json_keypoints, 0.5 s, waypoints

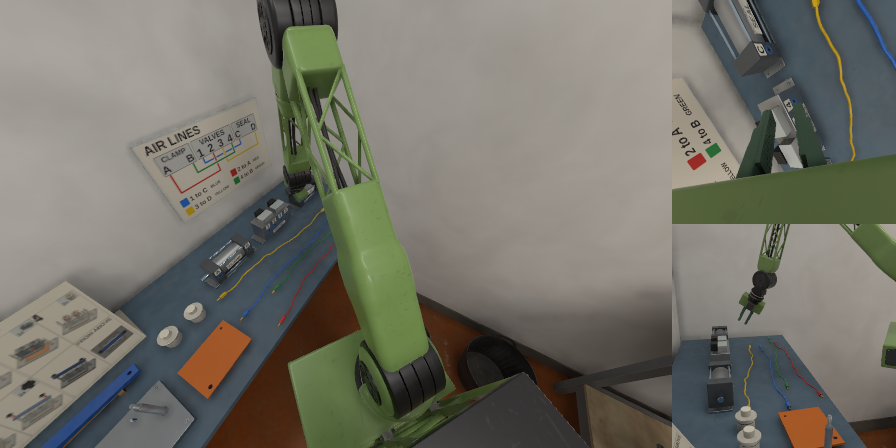R 844 21 191, 52 1 -86, -81 -31 -49, 24. Base. Head -23 47. Camera 13 163 877, 63 -27 -73, -39 -92 0
{"arm": {"points": [781.6, 19.7, 293.7, 861.6, 28.0, 201.9, 825.7, 14.3, 180.0]}, "base": [0.0, 0.0, 0.000], "head": [-0.403, 0.815]}

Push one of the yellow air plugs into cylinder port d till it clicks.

{"arm": {"points": [777.4, -18.8, 239.1, 857.0, -5.3, 147.6, 835.7, -41.7, 134.3]}, "base": [-0.1, 0.1, 0.000], "head": [-0.391, 0.814]}
